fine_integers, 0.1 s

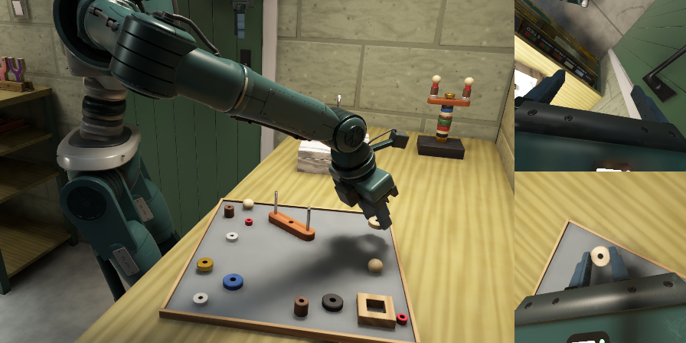R 520 -403 57, 47 18 -87, 37 -93 1, 29. L 330 350 305, 0 0 -100, 0 100 0, 110. Base. Camera 220 -1041 436, 11 91 -40, 99 -12 1
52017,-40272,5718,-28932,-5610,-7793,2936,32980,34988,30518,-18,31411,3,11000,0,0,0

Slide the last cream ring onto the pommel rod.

52158,-35729,8338,-28813,-5783,-7761,0,32998,35008,30508,-18,31413,1,11000,-19,-9,-1
